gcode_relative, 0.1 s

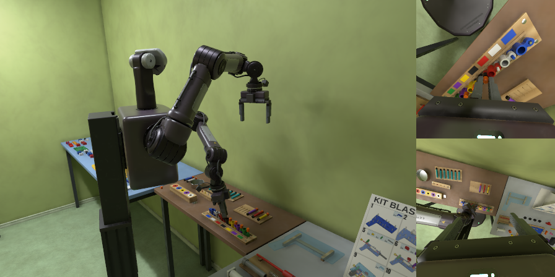R 503 0 487, 0 0 -100, 57 -82 0, 110. L 362 36 54, 17 -11 -98, 56 83 0, 12. Base. Camera -94 -1100 741, 32 91 -26, 94 -34 -5

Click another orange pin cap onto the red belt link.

T2 G91 G1 X0.1 Y-0.1 Z-2.0 A0.0 B0.0 C0.0 S0.0
